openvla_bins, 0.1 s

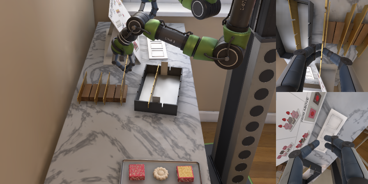R 54 -399 1727, 0 81 59, 85 -31 43, 12, tips 0 -15 145, 12 14 146, -12 14 146. L -54 -100 1371, 6 69 72, -99 -2 11, 0, tips 0 7 144, 12 -6 146, -12 -6 146. Base. Camera 1725, 0 -80 -59

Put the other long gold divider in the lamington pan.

128 128 128 128 128 128 23 128 128 128 128 128 128 128 128 128 147 127 129 127 131 129 0 128 128 128 128 128 128 128 128 128 128 128 128
